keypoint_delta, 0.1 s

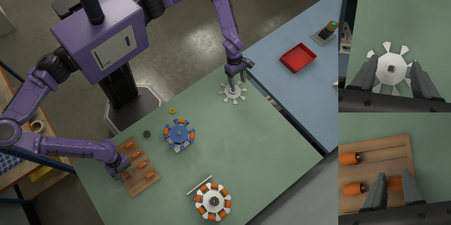R -223 1092 120, 29 88 -38, -80 0 -60, 29. L 307 1028 558, 26 86 -43, -85 0 -53, 57. Base. Camera 1133, -3 93 37, 100 3 0

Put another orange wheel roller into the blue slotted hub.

R509492505489500491506500506 L500500500 B500500500
